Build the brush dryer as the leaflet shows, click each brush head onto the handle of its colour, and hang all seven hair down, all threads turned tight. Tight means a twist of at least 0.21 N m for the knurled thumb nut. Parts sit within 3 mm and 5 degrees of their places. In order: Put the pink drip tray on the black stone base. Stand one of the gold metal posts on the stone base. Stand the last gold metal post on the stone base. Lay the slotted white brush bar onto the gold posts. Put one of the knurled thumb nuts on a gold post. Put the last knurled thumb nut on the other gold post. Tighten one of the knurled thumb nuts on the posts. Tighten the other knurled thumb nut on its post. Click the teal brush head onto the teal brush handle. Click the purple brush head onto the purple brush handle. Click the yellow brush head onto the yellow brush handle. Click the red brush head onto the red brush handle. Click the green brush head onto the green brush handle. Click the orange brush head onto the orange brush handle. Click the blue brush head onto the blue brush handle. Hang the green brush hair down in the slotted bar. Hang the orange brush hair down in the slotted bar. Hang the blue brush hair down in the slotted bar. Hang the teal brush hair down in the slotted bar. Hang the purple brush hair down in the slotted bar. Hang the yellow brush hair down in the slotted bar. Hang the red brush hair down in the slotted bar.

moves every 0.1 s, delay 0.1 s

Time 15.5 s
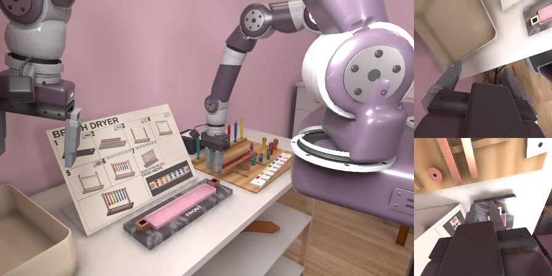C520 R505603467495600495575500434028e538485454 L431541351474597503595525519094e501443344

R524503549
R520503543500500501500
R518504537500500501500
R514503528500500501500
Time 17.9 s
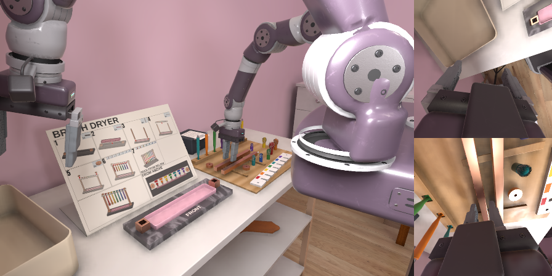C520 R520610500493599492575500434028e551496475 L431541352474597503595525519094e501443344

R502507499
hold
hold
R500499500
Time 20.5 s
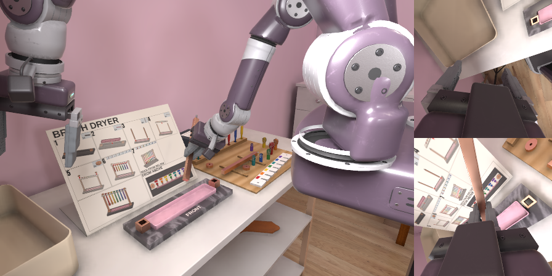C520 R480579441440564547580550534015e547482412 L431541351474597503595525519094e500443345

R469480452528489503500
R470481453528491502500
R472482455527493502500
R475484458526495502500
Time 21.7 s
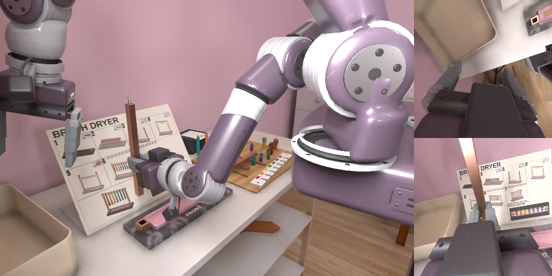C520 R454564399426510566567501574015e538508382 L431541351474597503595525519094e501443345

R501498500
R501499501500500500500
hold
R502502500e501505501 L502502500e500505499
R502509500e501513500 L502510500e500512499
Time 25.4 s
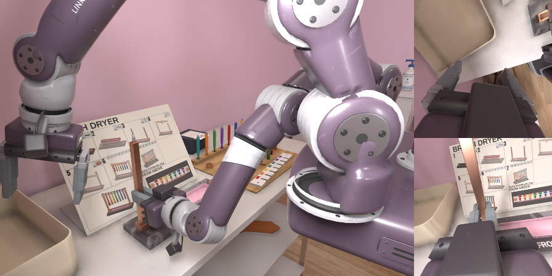C520 R455588398425510566566502575015e539531382 L431558351474597503595525519094e501461345

R502511500
R502508500
R502504500
hold
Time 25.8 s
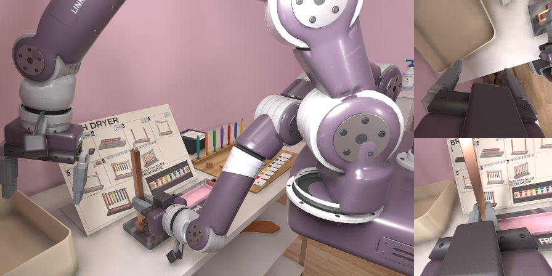C520 R455592398425510565566502575015e539534382 L431558351474597503595525519094e501461345

hold
R502500500500500499519
hold
R502500500
hold
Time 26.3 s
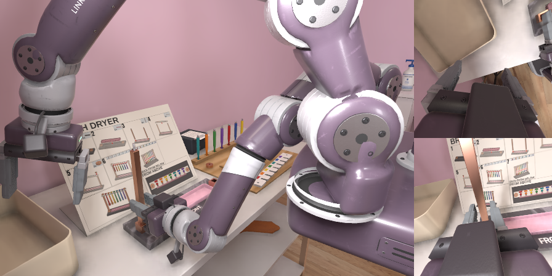C520 R455592398425510565566501575034e539535382 L431558351474597503595525519094e501461345

R505497497
R513493490
R520492492494497500500
R525495504483493498500
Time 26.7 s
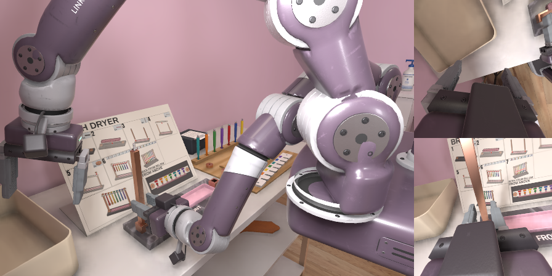C520 R457591396425511565566501575034e540533381 L431558351474597503595525519094e501461345

R528499516474489496500 L502499501
R529503526469488494500
R531505533465489494500
R535506536462490495500
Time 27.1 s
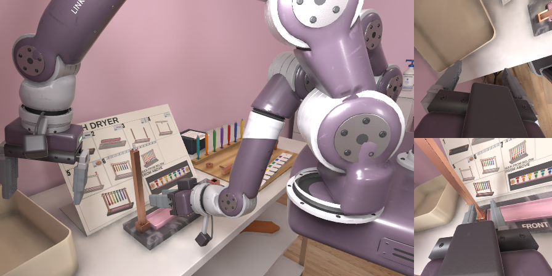C520 R470591402417537541553529580034e548505395 L431558351474597503595525519094e501461345

R540507539462496495500
R543507542464503492500e520473551 Le501500500
R543508542468510487500e513472543 Le501501500
R540509539474515479500
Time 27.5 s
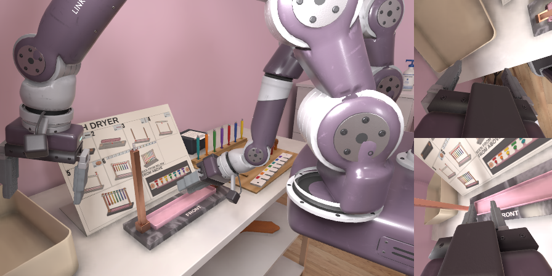C520 R484593417419557514553560560034e555496412 L431558351474597503595525519094e501461345

R536509535480518473500
R533507531485519471500
R534506531487521471500
R539506536487523472500e501493522 Le499500500
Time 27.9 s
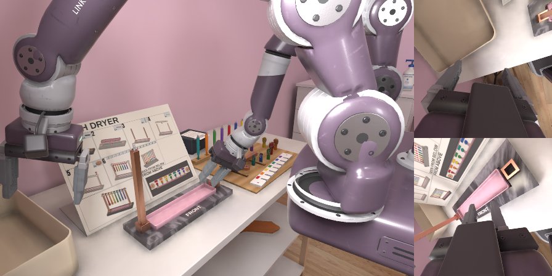C520 R501597434452587509587546521034e558484426 L431558351474597503595525519094e501461344

R541506542488524480500
R541505548491525492500
R537507552492525499500
R529507555491524502500
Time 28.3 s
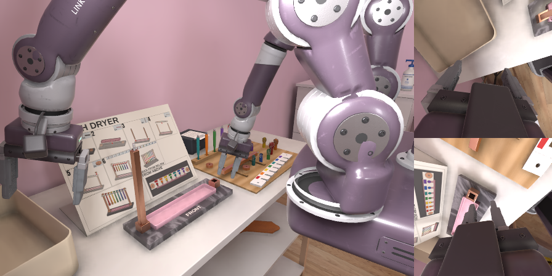C520 R515600450475597505596526487034e563484434 L431558351474597503595525519094e501461344

R519507554489522502500e510514534
R511508551487519499500e497513541
R506508546486516497500e493515542
R504506540486513496500e494517539 Le501500500
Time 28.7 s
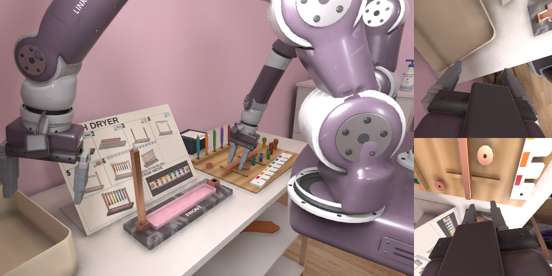C520 R524603475474597494585520450034e567492453 L431558351474597503595525519094e501462344

R505504532487510495500e495517533
R505503523490508495500
R503503516493506497500
R502501511495504498500
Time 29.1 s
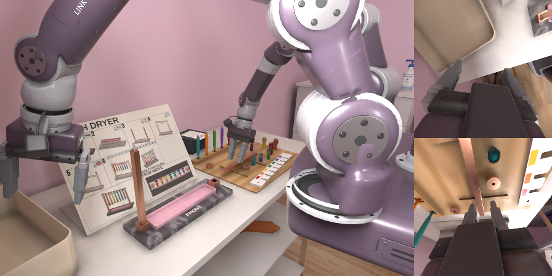C520 R525605487479596481578504437034e566498463 L431558352474597503595525519094e501462344

R501501507
R501500503500501500500
hold
hold
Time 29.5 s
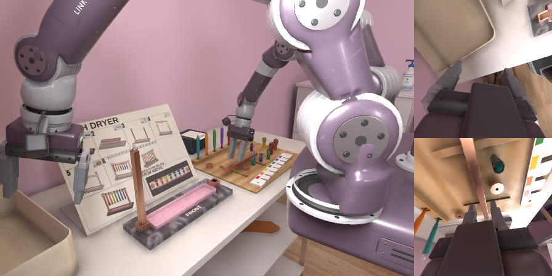C520 R526606491480595477575500434034e565500466 L431558352474597503595525519094e501462344

R501499499500500500500
R501499500500500500490
hold
hold
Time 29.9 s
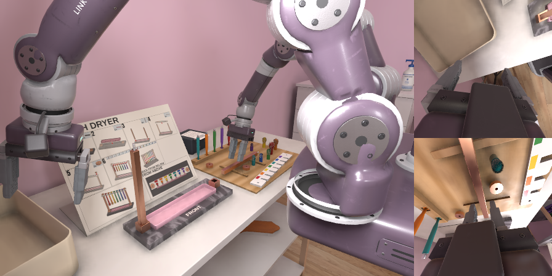C520 R526606490480595477575500434024e565500466 L431558351474597503595525519094e501462344

hold
R500503499
R500509499
R500513499
R501513499500500501500
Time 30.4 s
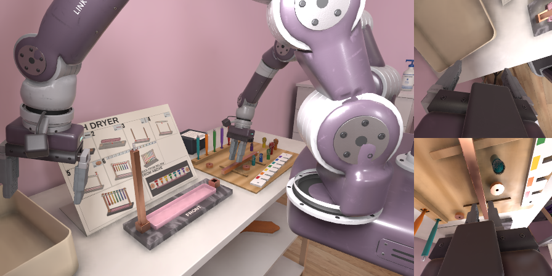C520 R525608490480595477575500434024e565502466 L431558351474597503595525519094e501462344

R501511500
R501508499
R501505499
hold
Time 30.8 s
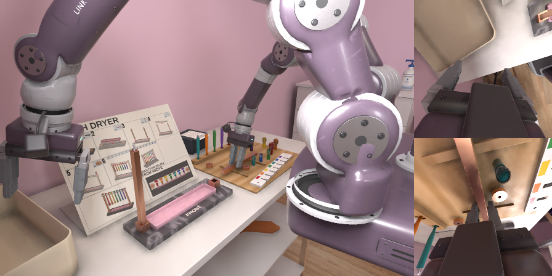C520 R525613490480595477575500434024e564506468 L431558352474597503595525519094e501462344

hold
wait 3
R500499499
hold
hold
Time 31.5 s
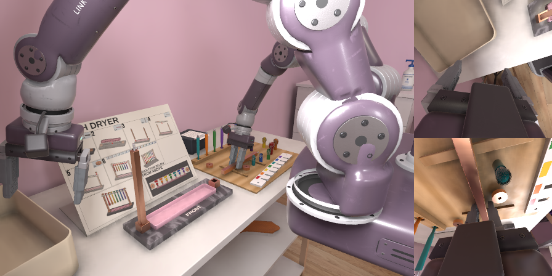C520 R525614490479595477575500434024e564506468 L431558351474597503595525519094e501462344

hold
R501500500500500500476
hold
hold
hold
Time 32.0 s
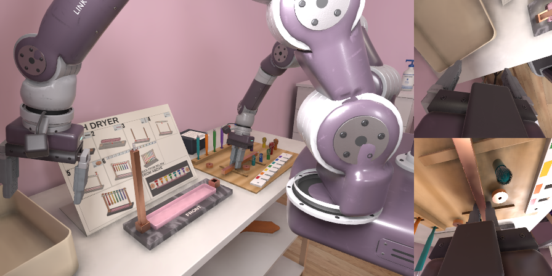C520 R525614490480595477575500434015e564506468 L431558351474597503595525519094e501462344

R500494499
R500484499
R499474496504496500500
R497468489511489499500
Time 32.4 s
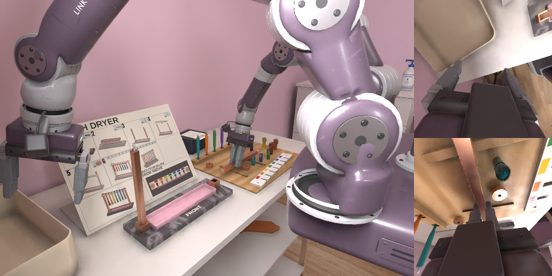C520 R525609490479595478576501435015e565501465 L431558352474597502595525519094e501462344

R493469481519481499500
R490474475524475499500
R487480475527474502500
R487485481527478508500
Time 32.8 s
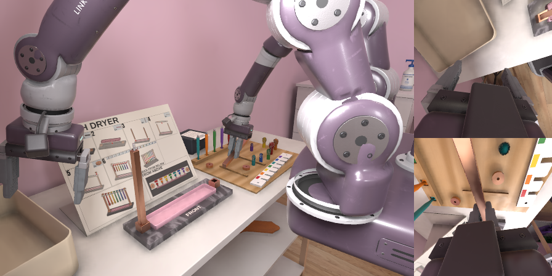C520 R522599483483599498589514457015e564489453 L431558351474597503595525519094e501462344

R490489488521485512500e513492472 Le499499500
R494493493513491511500e515501480 Le499498500
R497496496508495508500e516508484 Le499498500
R496497495506496507500e515510486 Le499498500
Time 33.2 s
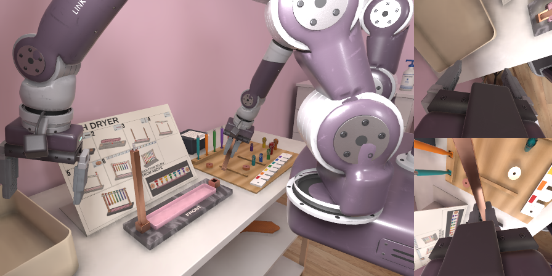C520 R517594477467592524592536488015e569485440 L431558351474597503595525519094e501461344

R496497495506497507500e507504492
R498496499508497507500
R499496499510497507500
R496493496514493512500e502502495 Le500502500
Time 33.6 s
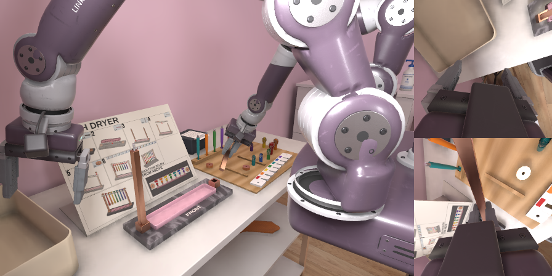C520 R515593476457585530588546497015e573487436 L431558351474597503595525519094e500460345

R492489490520488518500e497505496 Le501502500
R488485481524483517500e488507498 Le502501500
R486483475528479512500e479507498 Le501501500
R484483471534479503500e471507491 Le500501499
